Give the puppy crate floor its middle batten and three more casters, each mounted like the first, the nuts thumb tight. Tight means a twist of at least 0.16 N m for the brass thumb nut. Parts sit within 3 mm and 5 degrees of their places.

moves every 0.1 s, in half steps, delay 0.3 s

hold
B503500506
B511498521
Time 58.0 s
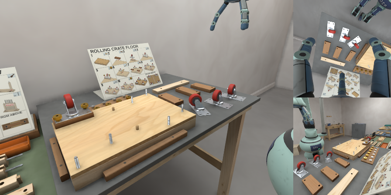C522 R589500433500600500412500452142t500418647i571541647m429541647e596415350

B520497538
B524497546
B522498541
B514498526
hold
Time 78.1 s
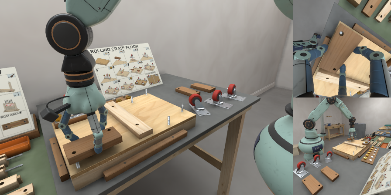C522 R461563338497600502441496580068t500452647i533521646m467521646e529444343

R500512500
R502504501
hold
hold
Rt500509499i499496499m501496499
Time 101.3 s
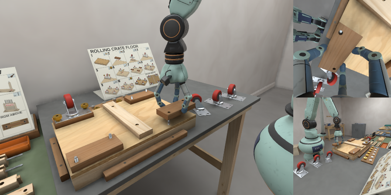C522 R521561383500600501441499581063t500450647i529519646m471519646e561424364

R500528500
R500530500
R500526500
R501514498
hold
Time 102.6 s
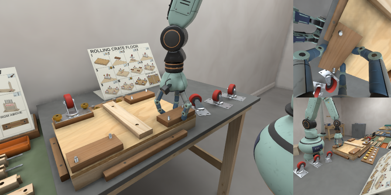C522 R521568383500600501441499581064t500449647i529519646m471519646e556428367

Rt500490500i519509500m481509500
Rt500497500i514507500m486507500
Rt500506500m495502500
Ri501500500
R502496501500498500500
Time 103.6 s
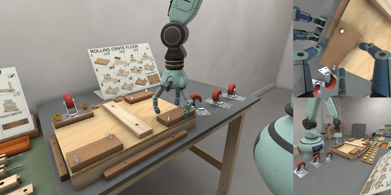C522 R523563385500600501435499576098t500443647i549528646m451529647e561425365

R565486574501422498500
R566494575501420498500
R566500572501422498500
R565506569501424498500
R560512565501432498500
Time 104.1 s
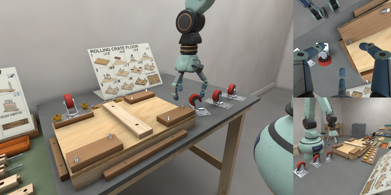C522 R539557403499600500402499518098t500443647i549528646m451529647e572422369

R547518553501446498500
R531520535503462499500
R516514518503480499500
R506504506
R502500501501500498500
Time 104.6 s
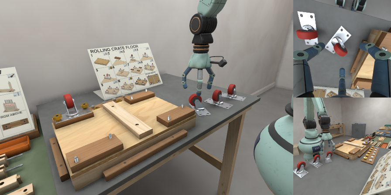C522 R553560417499600499406499465098t500443647i549528646m451529647e575424376

R500500500
hold
R500500500500504500500
R500496500500518500500
R497492501501532498500
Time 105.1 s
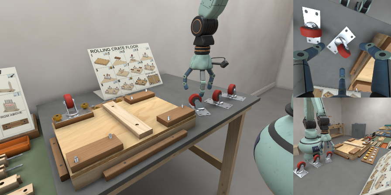C522 R554561418500600500408500460098t500443647i549528646m451529647e575425378

R496496503501536498500
R499504502500532500500
R499506502500520500500
hold
R500500500500502500500
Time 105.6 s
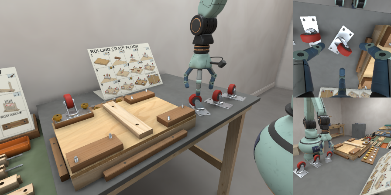C522 R554560419500600500402500482098t500443647i549528646m451529647e575425377

hold
hold
R500510500t500505500i495497500m505497500
R500520500t500511500i489494500m510494500
R500524500500498500500m510494500
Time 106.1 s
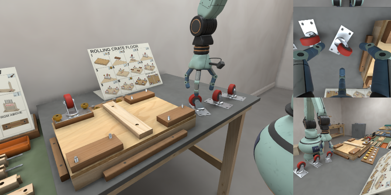C522 R554561419500600500401500488098t500443647i549528646m451529647e575425378

R501522498t500508500i489494500m510494500
R501524498t500510500i495497500m509495500
R500526500t500503499i496497499m504497499
R500526500t500504500i496498500m503498500
R500524500t500502500i497498500m503498500
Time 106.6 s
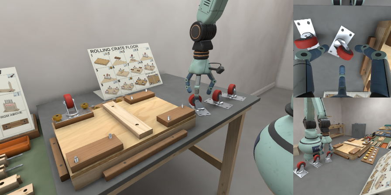C522 R554567419500600500401500487070t500456647i537521647m463522647e572428382

R500524500t500506499i493496499m507496499
R500526500t500501500i499499500m502499500
R500524500t500505499i494497499m506497499
R500520500t500500501i502501501m497501501
R500516500
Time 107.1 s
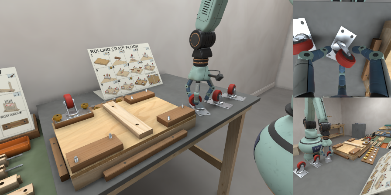C522 R554574419500600500401500487056t500462646i531518646m470518646e570432387

R500514500
R500508500
hold
hold
Rt500507500i495497500m506497500
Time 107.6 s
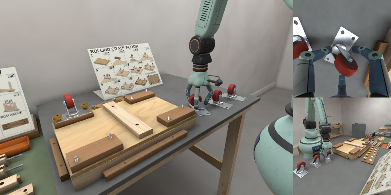C522 R554578419500600500401500487059t500462647i532519647m467518647e568435390

Rt500513500i490494500m511494500
Rt500513500i489494500m511494500
Rt500513500i489494500m511494500
Rt500506500i491495500m505497500
Rt500506500i498499500m501500500
Rt500502498i496498497m506497497
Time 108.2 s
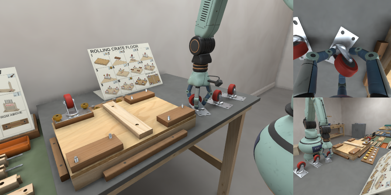C522 R554578419500600500401500487035t500476647i522513647m477513647e568435390

R502502501t500506497i491495495m511494495
Rt500508495i485492493m517491492
Rt500508496i485493493
hold
Rt500505498
